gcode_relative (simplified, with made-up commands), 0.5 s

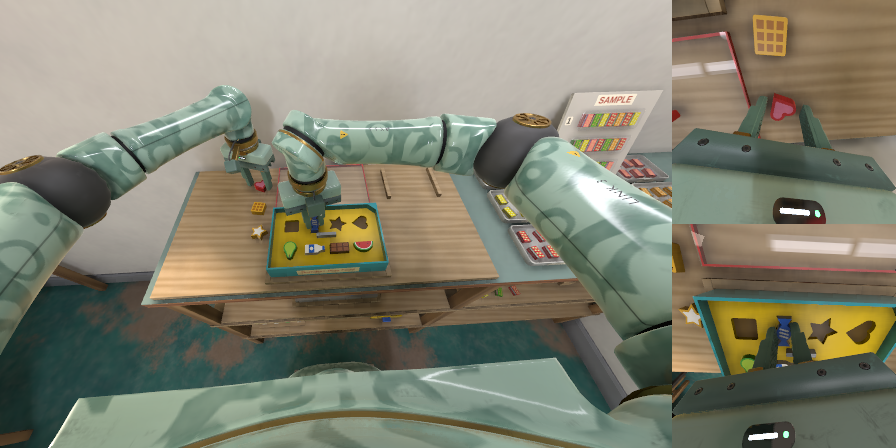R 454 24 67, 0 0 -100, 26 -97 0, 19. L 615 176 36, 0 1 -100, 33 94 1, 46. Base. Camera 159 -5 488, 56 -4 -83, -7 -100 0

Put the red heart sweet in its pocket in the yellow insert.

T1 G91 G1 X0.9 Y-0.3 Z-1.1 A0.0 B0.0 C0.0 S14.0
T2 G91 G1 X-0.4 Y0.1 Z0.3 A0.0 B0.0 C0.5 S27.5
